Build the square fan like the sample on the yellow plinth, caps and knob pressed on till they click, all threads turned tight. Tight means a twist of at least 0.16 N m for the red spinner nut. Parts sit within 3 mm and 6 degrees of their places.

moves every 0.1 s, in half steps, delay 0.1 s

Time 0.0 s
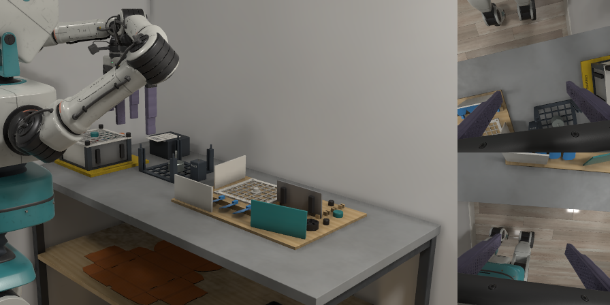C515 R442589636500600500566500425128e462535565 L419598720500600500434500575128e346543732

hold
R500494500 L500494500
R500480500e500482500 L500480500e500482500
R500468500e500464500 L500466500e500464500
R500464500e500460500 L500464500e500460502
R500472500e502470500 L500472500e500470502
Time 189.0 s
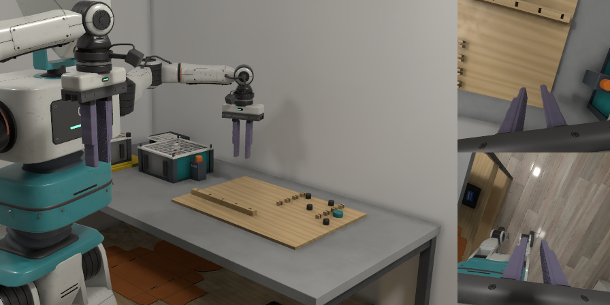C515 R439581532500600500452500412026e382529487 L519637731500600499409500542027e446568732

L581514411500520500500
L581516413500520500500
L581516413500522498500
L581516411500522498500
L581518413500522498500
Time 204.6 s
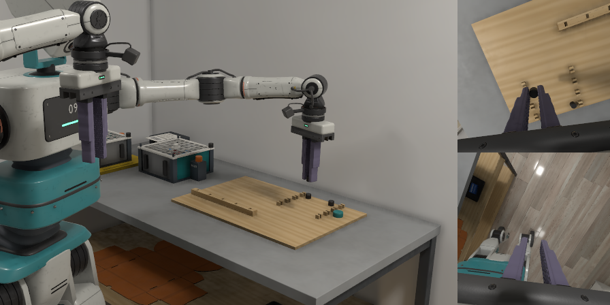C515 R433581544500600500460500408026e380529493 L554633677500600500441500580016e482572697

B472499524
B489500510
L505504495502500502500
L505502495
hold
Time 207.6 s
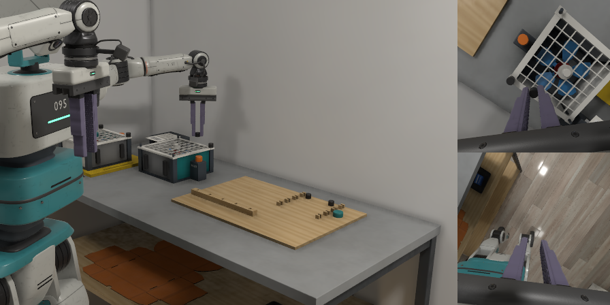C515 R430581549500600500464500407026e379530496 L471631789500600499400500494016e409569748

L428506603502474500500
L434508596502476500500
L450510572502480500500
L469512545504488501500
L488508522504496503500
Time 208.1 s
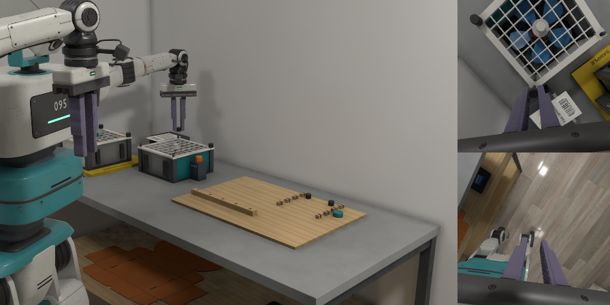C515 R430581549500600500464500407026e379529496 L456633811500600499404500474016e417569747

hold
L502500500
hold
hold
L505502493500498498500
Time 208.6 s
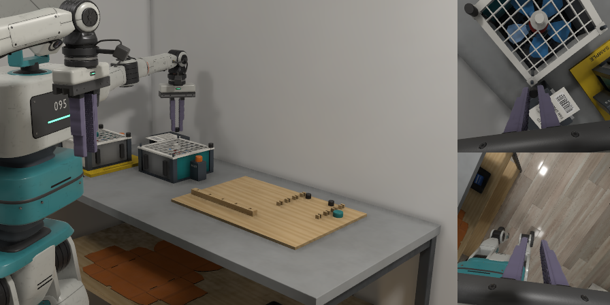C515 R430581549500600500464500407026e379529496 L455633812499600500404499473016e419569747

L508506481
L505510483
L504514489
L503516494
L500514498
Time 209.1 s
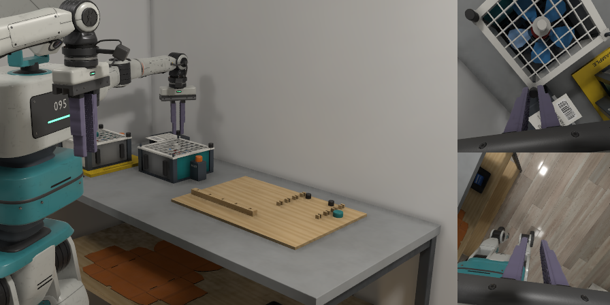C515 R430581549500600500464500407026e379529496 L456637809500600500404500473016e412570748

L500512500
L500512500
L500508500
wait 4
L500508500
L500516500
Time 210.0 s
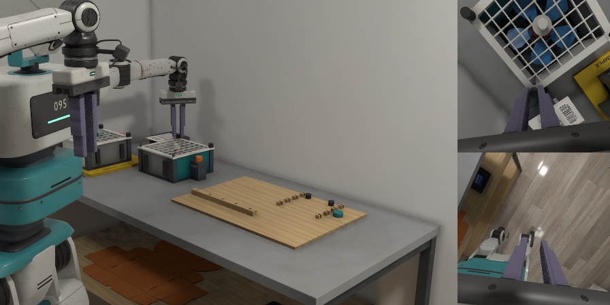C515 R430581549500600500464500407026e379529496 L456639808500600500404500473016e412571748

L500522502
L500528502
hold
hold
hold
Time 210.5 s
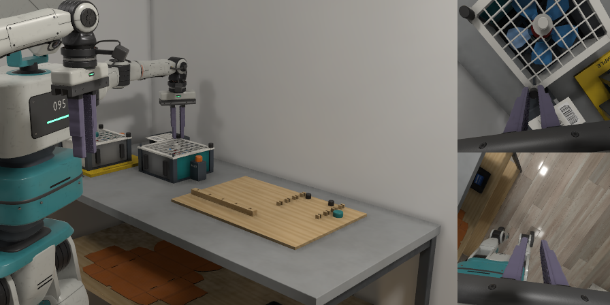C515 R429581548500600500464500407026e379529496 L456640809501600501404501473017e412571748

hold
L500510500
L500500500
L500498500
hold
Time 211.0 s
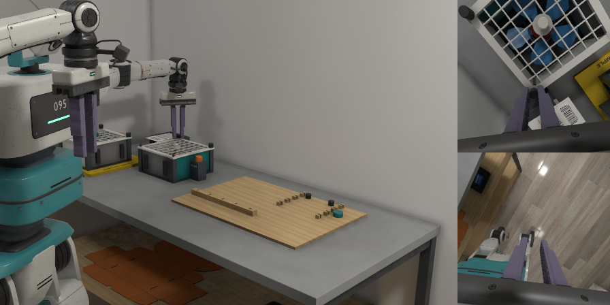C515 R430581549500600500464500407026e379530496 L456640809500600500404500472016e412571748

hold
hold
L500498500500500500510
hold
hold
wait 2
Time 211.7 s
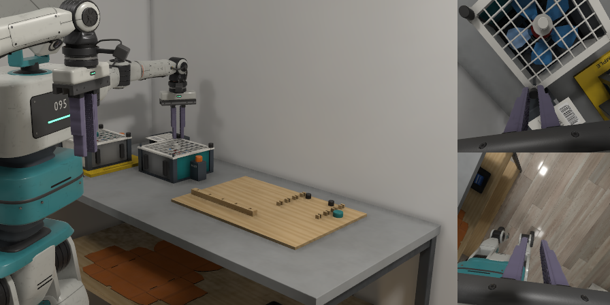C515 R430581549500600500464500407026e379529496 L456640809500600500404500472026e412571748

hold
L500498500
L500488500
L500480500
L500474500
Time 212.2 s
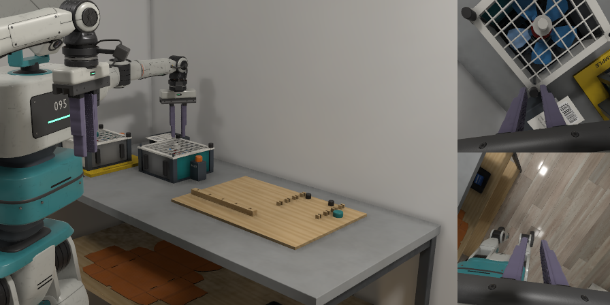C515 R430581549500600500464500407026e379529496 L456637809500600500404500473026e412570748

L500474500
L500484500
hold
hold
hold
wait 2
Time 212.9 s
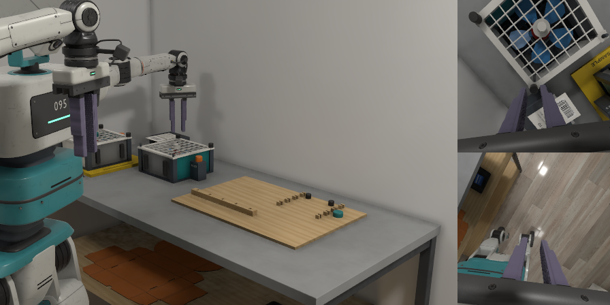C515 R430581549500600500464500407026e379529496 L456633809500600500404500473026e412569748

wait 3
B501500499
B502500497
B503500496
B504500495
B506500494
B506500493
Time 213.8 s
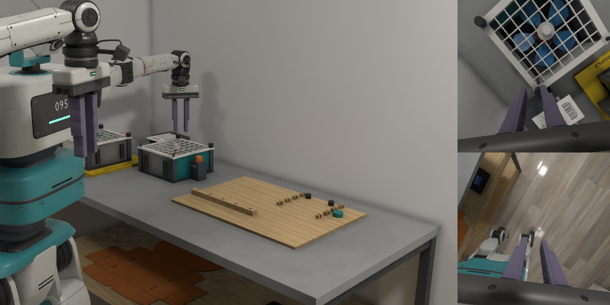C515 R430581548500600500463500407026e378529495 L460633807500600500403500474026e416569746

B507500492
B508500491
B508500490
B509500490
B509500489
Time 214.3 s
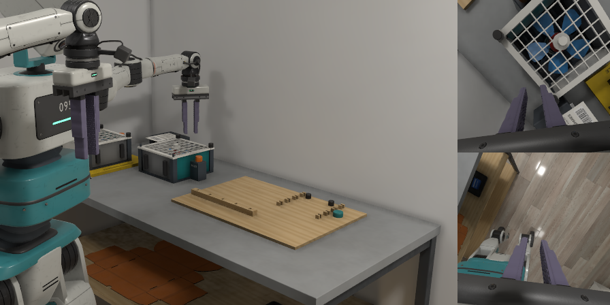C515 R432581544500600500460500408026e378529493 L471633802500600500403500477026e425569743

B510500488
B510500488
B510500488
B510500487
B511500487
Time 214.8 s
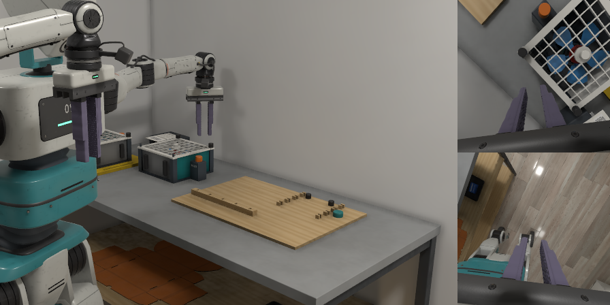C515 R433581539500600500456500410026e377529491 L484633795500600500402500482026e435569738

B511499488
B510499488
B510500488
L500500500 B509500489
B509500489
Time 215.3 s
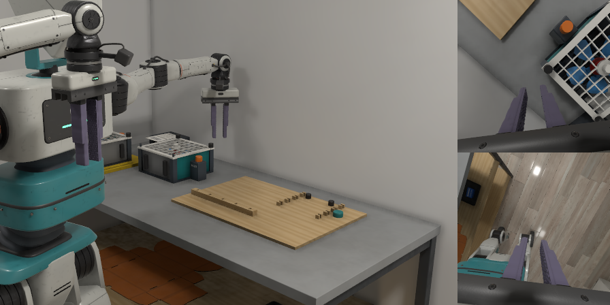C515 R435581534500600500452500412026e377529489 L498633787500600500401500486026e446569733

B508500490
B508500491
B507500492
B506500493
B505500494
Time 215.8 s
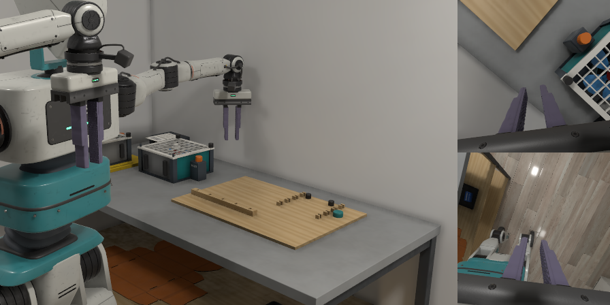C515 R436581530500600500449500414026e376529487 L508633781500600500401500490026e454569728

B504500495
B503500496
B502500497
hold
B501500499
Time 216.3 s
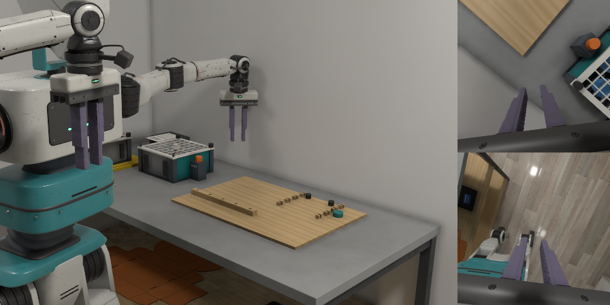C515 R436581528500600500447500415026e376529486 L512633778500600500400500491026e457569727

hold
B502500498
B503500497
B504500495
B504500495
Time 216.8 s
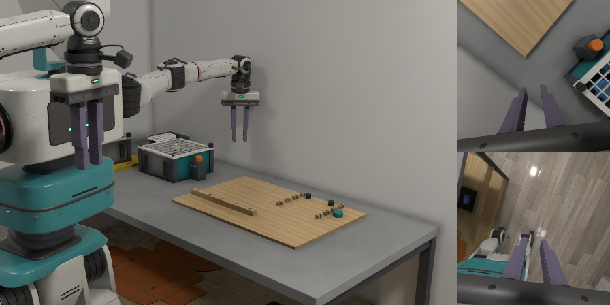C515 R436581527500600500447500415026e375529486 L514633776500600500400500492026e459569725

B505500495
B505500494
B505500494
B504500495
B504500495
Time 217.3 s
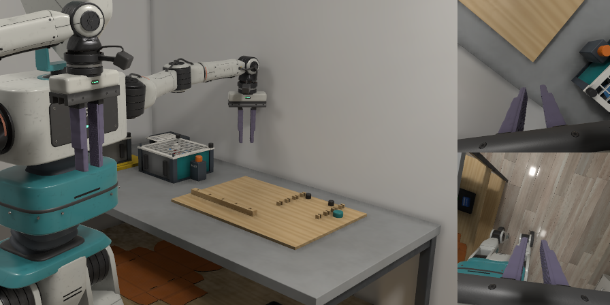C515 R437581525500600500445500417026e375529485 L520633772500600500400500494026e463569722

B504500496
B503500497
B501500498
hold
hold
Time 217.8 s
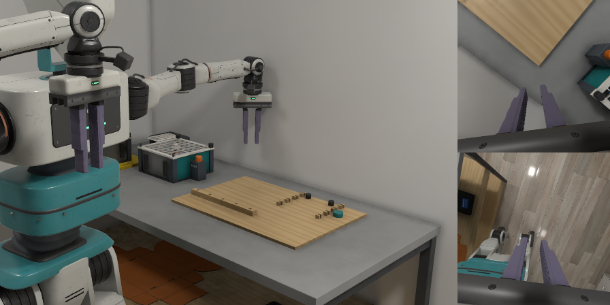C515 R437581524500600500444500417026e375529484 L523633770500600500400500496026e466569721

hold
hold
hold
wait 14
L504502480500494500500
L508504457500488500500
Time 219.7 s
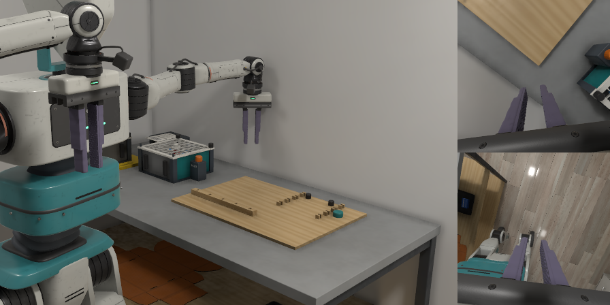C515 R437581524500600500444500417026e375529484 L523634770500600500400500495026e464569722

L514510423500480500500
L525514395500472500503
L538518379498466500500
L551520377498462500500e517506497
L564520384498462500500e541512489
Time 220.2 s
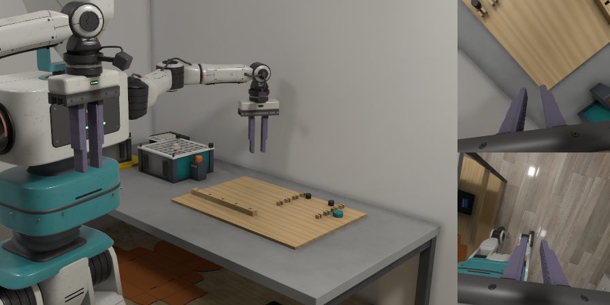C515 R437581524500600500444500417026e375529484 L530637744500600501404500471029e458569724

L573520389498462500500
L584522397498462502500
L590526407498462502500
L596528418498464500503
L594530432500468498500
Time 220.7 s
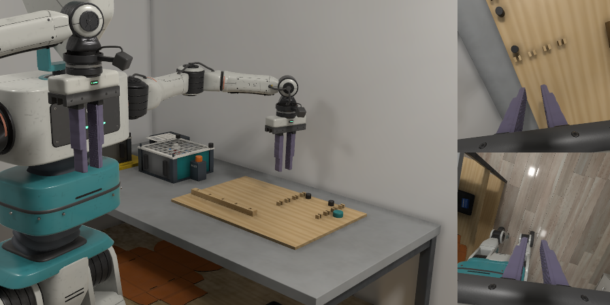C515 R437581524500600500444500417026e375529484 L552644716499600500421499439029e481571713

L571526454500478498500
L543522475500486498500
L520512491
hold
L500500502
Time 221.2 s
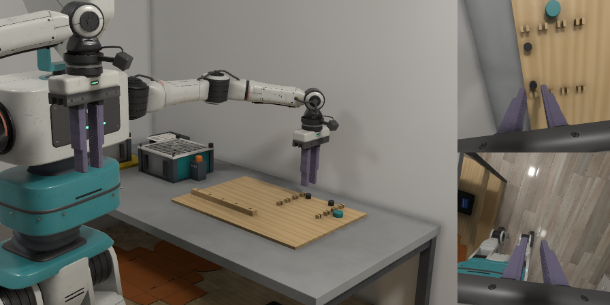C515 R437581524500600500444500417026e375529484 L566649706499600500431499427032e492574704

hold
hold
hold
L500512500
L502526498
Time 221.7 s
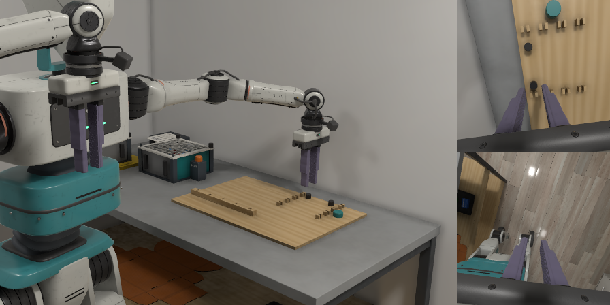C515 R437581524500600500444500417026e375529484 L566650707500600500431500427032e491574705

L502538498
L500542500500502498500
L498536500
L500524500500500500500
hold
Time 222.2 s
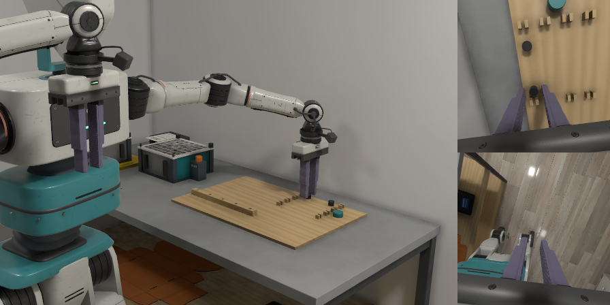C515 R437581524500600500444500417026e375529484 L566659706500600500431500428032e492576703

L500502500
hold
L500500502500500500467
hold
hold
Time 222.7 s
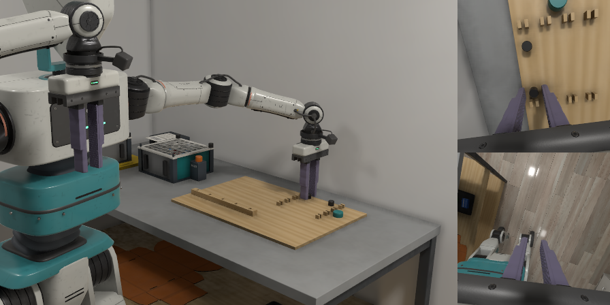C515 R437581524500600500444500417026e375529484 L566660706500600500431500428032e493576703

hold
hold
hold
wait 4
L500486500
L500468500
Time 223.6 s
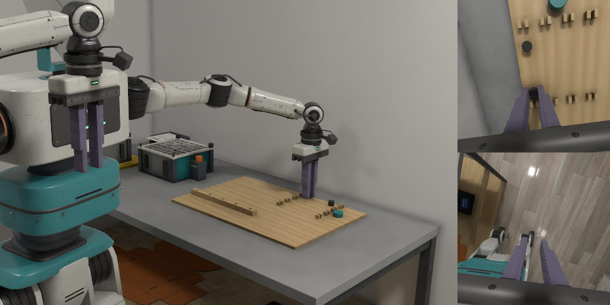C515 R437581524500600500444500417026e375529484 L566660706500600500431500428017e492576703

L498450500
L492438497500498500500
L461438489500490500500
L426446480500480502500
L396454479500472502500e409486565
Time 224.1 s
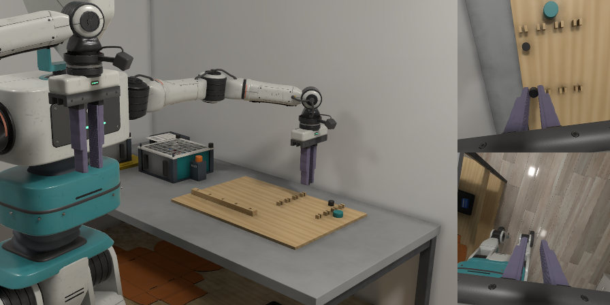C515 R437581524500600500444500417026e375529484 L560645705501600500435501424017e483572712

L379462482498466502500e397494562
L371470493498462502500
L367474504497460504500
L368478521497460504500e380496531
L373478536497458504500e376500520
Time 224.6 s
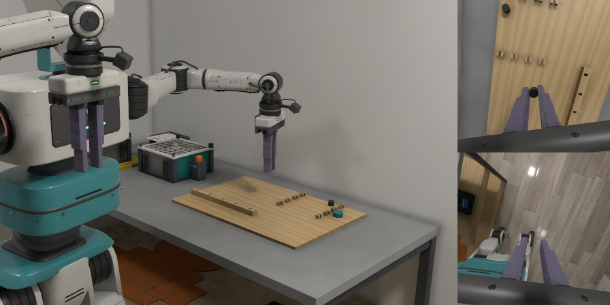C515 R437581524500600500444500417026e375529484 L527635703501600500463501407017e451570725

L380482553497456504500e379496508
L388484569500458502500e378498498
L399488585500458502500e388500490
L409492595500460502500e410498483
L422498602500464502500e426498482
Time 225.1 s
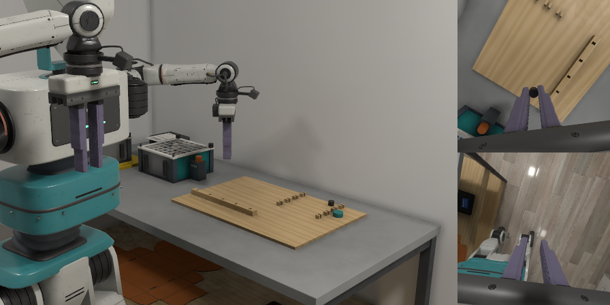C515 R437581524500600500444500417026e375529484 L497631722501600500503499400017e419570724

L437500600502468502500e450508487
L455506577502478500500e473540491
L475512548502486500500e493566495
L490508523e506546499
Le506512501
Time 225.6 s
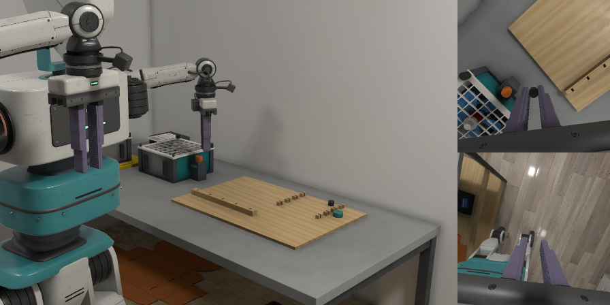C515 R437581524500600500444500417026e375529484 L484632742501600500525499403017e412579722

hold
L502498498500500500500
B501500499
L500500500 B507500491
B520500476
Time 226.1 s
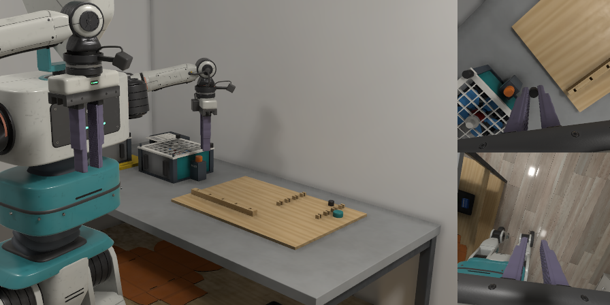C515 R437581523500600500443500418026e374529484 L485632742500600500525500403017e415579721

L505500497 B533499459
B544498446
R501502496 L505500495 B550497438
B552497435
B550497437
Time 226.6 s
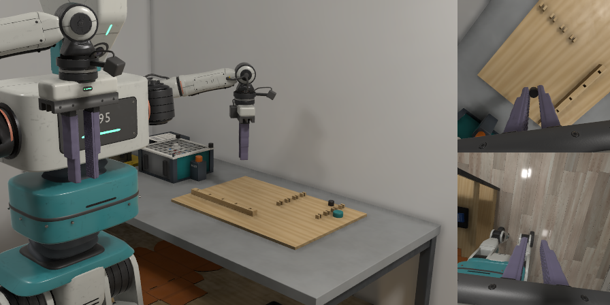C515 R437581503500600500429500429026e368530475 L525632708500600500506500400017e456579699

B544497445
B534498458
L497500504 B521499474
L497500506
R499498504 L495500507 B499500506
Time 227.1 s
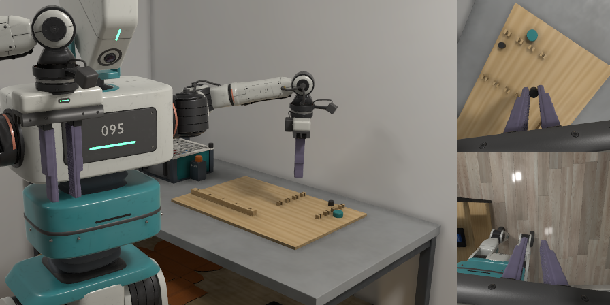C515 R435581485500600500419500442026e363530470 L555632673500600501490501400017e481579680

B498500519
B500500531
R504502499 L502500498e502514498 B501500542
L500500502e502516498 B501500551
Le504512499 B500500559
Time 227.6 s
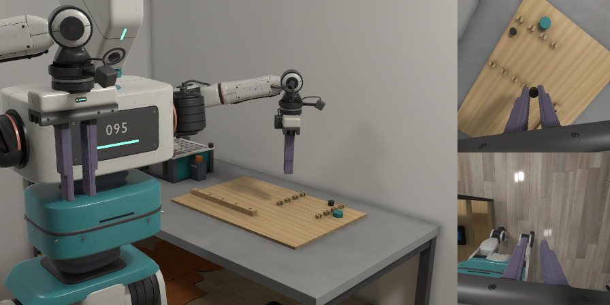C515 R444581487500600500425500433026e377529463 L543632688501600500501500400017e467581687

B500500566
B500500572
R502500500 B500500575
L498502502 B500500576
B500500575
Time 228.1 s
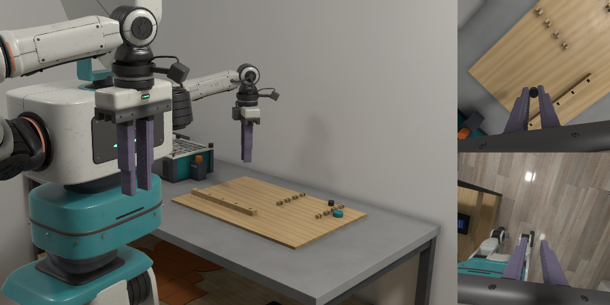C515 R468581497500600500446500416026e411529455 L509632717501600500528500404017e435582695

L500500500 B500500572
B500500567
B500500560
B500500552
R498500498 B500500543
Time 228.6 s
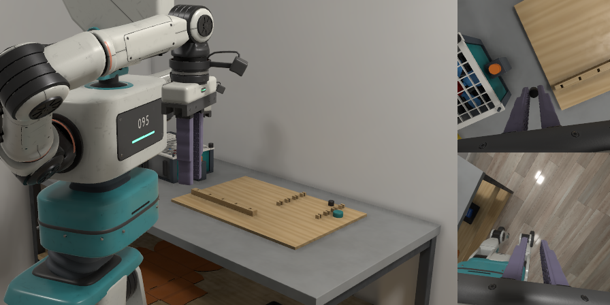C515 R487581512500600500469500405026e441529456 L470632734501600500551500414017e406582694

L502500498 B500500532
B500500520
Le500486502 B500500509
L502500500
hold
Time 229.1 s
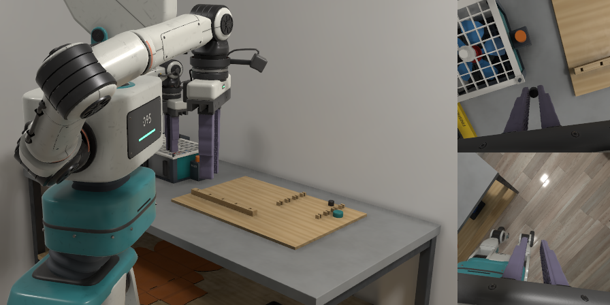C515 R492581517500600500478500403026e449530458 L457632738500600500559500419017e398580693

hold
L500500500
hold
hold
L493500517500492500500
L483498540500484500500
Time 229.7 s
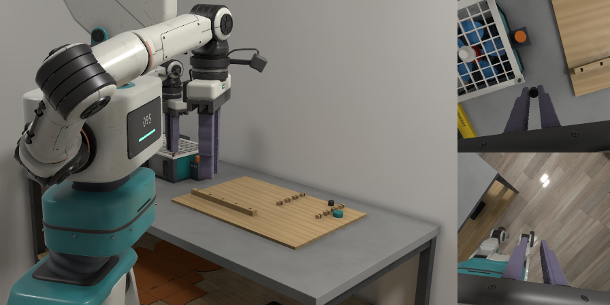C515 R492581517500600500478500403026e449530458 L456632739500600500560500420017e398580693

L465496569500470500500
L449496592502458500500
L431498601502450500500e523490518
L417498599502448500500e525490519
L405502586502448500500e521486516
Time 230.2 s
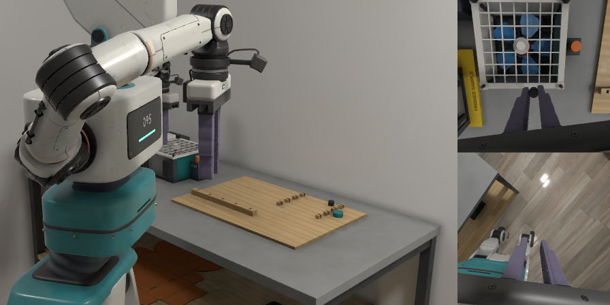C515 R492581517500600500478500403026e449530458 L441631762501600499586498450017e404577698

L404506570504452503500e519486516
L426508547504466503500e516492513
L454510528502480502500e511500504
L477508512502490502500
hold
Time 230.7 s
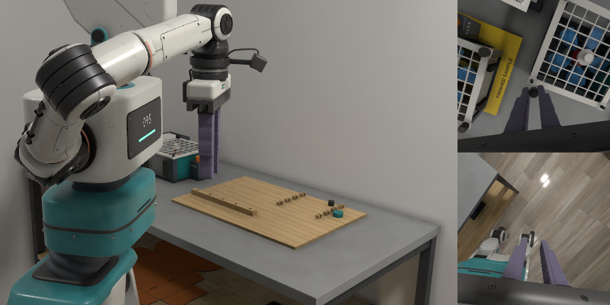C515 R492581517500600500478500403026e449530458 L424634774500600500597500476017e408575701

hold
L500500500
L502500502
L506502511
L509506520500502500500
